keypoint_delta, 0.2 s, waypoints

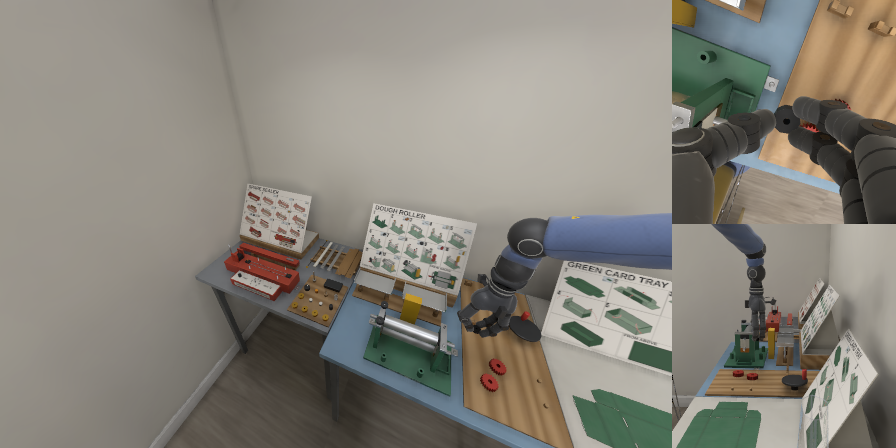R 440 665 403, 0 100 0, 99 0 -11, 12, tips 0 -19 176, 15 17 178, -15 15 178. Base. Camera 829, 0 56 83, 100 1 0

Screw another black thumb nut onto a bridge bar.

R469482499513501490488501504t500509497i500492497m500493497
